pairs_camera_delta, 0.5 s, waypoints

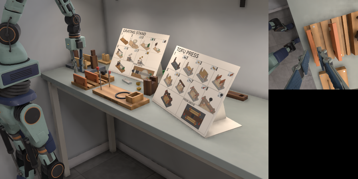R -321 -120 1697, 4 93 37, 75 -27 61, 26. Base. Camera 612, -5 -93 -37

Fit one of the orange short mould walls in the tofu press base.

position x=+3 y=+38 z=+15 rotation rx=-0.2 ry=+0.1 rz=-0.5
